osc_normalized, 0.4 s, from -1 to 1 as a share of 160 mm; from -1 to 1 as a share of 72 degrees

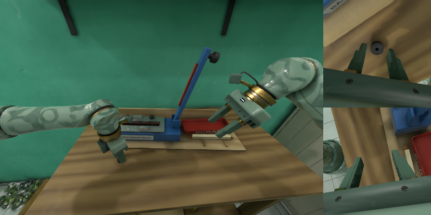R 458 -172 185, 2 58 -81, 100 -2 1, 55. L 441 174 34, 0 -1 -100, -70 -71 0, 38. Base. Head 1 34. Camera 197 2 434, 83 2 -56, 2 -100 0

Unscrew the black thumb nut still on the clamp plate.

[0.000, 0.000, 0.000, 0.000, 0.000, 0.000, 0.00, 0.125, -0.153, 0.445, -0.001, -0.008, -0.450, 0.31, 0.000, 0.000, 0.000, 0.000, 0.000]
